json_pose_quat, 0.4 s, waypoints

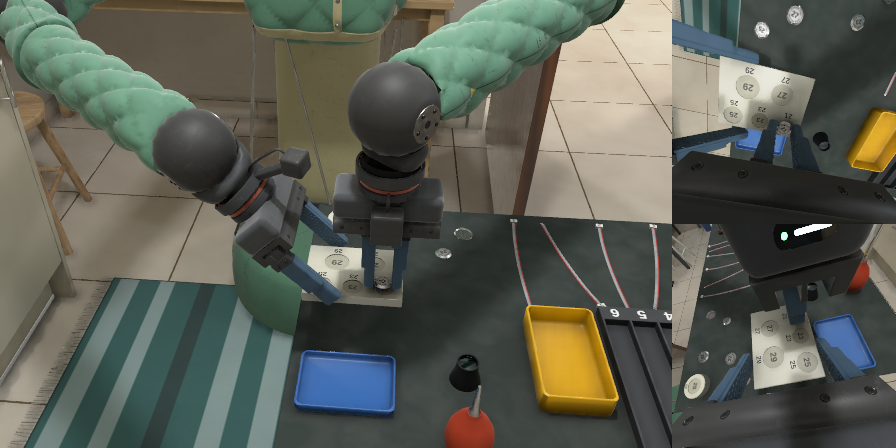R 947 124 90, 1 70 -71, 100 -1 0, 88. L 973 185 102, 0 0 -100, 0 100 0, 20. Camera 1536 180 600, -79 -7 -61, -9 100 0
{"right": {"position": [0.947, 0.124, 0.090], "rotation": [0.267, -0.655, -0.653, -0.272], "gripper": 0.088}, "left": {"position": [0.973, 0.185, 0.102], "rotation": [0.000, 0.001, 1.000, 0.000], "gripper": 0.020}}

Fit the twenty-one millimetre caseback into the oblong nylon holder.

{"right": {"rotation": [0.268, -0.655, -0.652, -0.272], "gripper": 0.060}, "left": {"position": [0.973, 0.186, 0.096], "gripper": 0.017}}
